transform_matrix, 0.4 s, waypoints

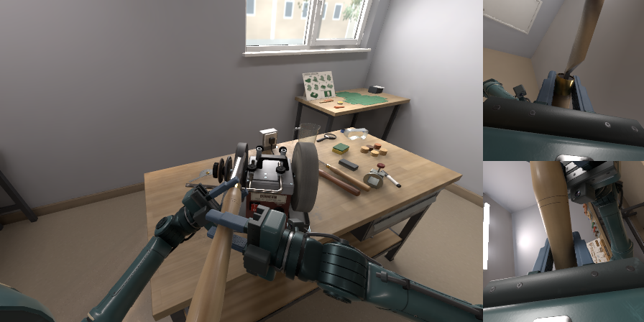R 336 140 346, 15 99 -3, -11 -2 -99, 31. L 458 132 336, 36 -75 56, 2 61 79, 26. Base. Head 16 32. Camera 115 25 638, 81 24 -54, 28 -96 0
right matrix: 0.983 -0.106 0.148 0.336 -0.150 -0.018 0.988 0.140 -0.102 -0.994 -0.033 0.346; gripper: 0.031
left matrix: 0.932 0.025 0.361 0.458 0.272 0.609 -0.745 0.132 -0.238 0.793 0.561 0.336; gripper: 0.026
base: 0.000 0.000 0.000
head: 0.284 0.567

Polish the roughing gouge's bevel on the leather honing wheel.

right matrix: 0.986 -0.084 0.146 0.336 -0.148 -0.012 0.989 0.140 -0.081 -0.996 -0.024 0.348; gripper: 0.000
left matrix: 0.932 0.031 0.361 0.458 0.269 0.608 -0.747 0.133 -0.243 0.793 0.559 0.336; gripper: 0.000
